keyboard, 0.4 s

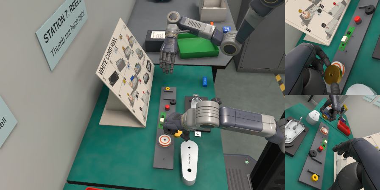R 101 676 899, -7 94 -33, -20 -34 -92, 96, tips 15 -12 123, 21 106 124, 4 106 125, -13 107 122, -28 104 102. L 89 711 529, 0 100 -1, 69 0 -72, 21, tips 16 -22 106, 17 -72 107, 6 -43 67, -10 -41 60, -21 -40 54. Base. Camera 794, -4 69 73, 100 6 0

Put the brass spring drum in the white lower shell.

L> d57 r8 w65 i1 x15
